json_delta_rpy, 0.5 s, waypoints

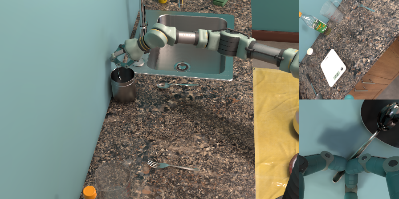R 514 -867 1097, 61 -54 -58, 57 81 -16, 0, tips 0 -11 133, 3 1 131, -7 7 133. L 394 70 1252, 46 -74 -50, -89 -40 -23, 142, tips 0 82 147, 71 -41 147, -71 -41 147. Camera 1139 314 2196, -39 -58 -71, -81 59 -3

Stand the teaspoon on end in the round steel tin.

{"right": {"position": {"x": -0.1, "y": 0.4, "z": -40.7}, "rotation": {"roll": 0.0, "pitch": -0.4, "yaw": -0.4}, "thumb": {"thumb_x": 0.0, "thumb_y": 9.0, "thumb_z": -6.1}, "index": {"index_x": -8.0, "index_y": -4.0, "index_z": -6.3}, "middle": {"middle_x": 10.0, "middle_y": -9.0, "middle_z": -8.3}}, "left": {"position": {"x": -0.1, "y": 0.4, "z": 0.0}}}
